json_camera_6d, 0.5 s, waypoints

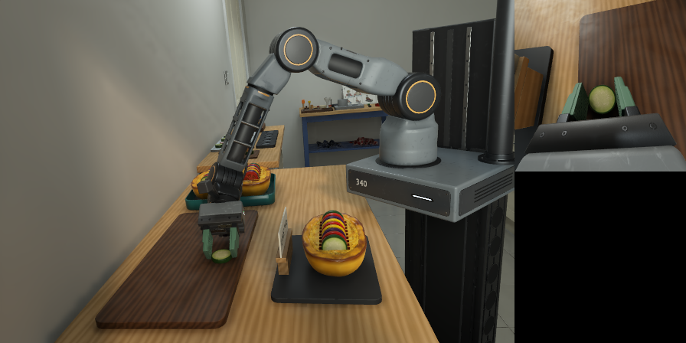R -77 164 798, 1 77 -64, -99 8 9, 44. Base. Camera 1253, -10 -96 -27
{"arm": {"position": [-0.077, 0.164, 0.798], "rotation": [-0.121, -0.632, -0.765, -0.993, 0.084, 0.088], "gripper": 0.044}, "base": [0.000, 0.000, 0.000]}

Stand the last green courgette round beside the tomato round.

{"arm": {"position": [-0.072, 0.079, 0.849], "rotation": [-0.109, -0.281, -0.953, -0.993, 0.080, 0.090], "gripper": 0.042}, "base": [0.000, 0.000, 0.000]}
